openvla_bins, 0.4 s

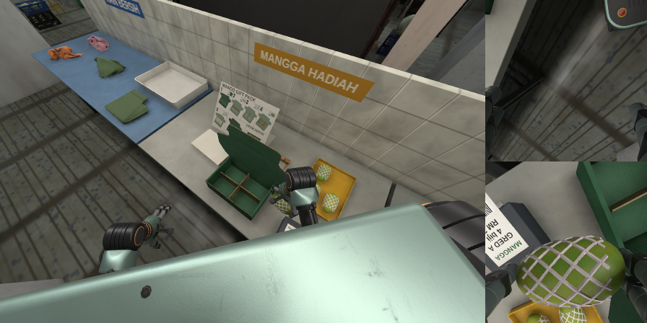R 170 175 678, 0 53 85, -46 -75 47, 96, tips 0 -57 146, 12 57 147, -12 55 148. L -320 258 648, -6 26 96, -10 96 -27, 126, tips 0 75 145, 12 -74 147, -12 -74 147. Base. Head -12 58. Camera 854, -1 -53 -85

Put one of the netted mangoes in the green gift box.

125 128 127 128 128 128 165 128 128 128 128 128 128 128 128 128 125 129 129 128 128 128 255 128 128 128 128 128 128 128 128 128 143 202 128 128 128
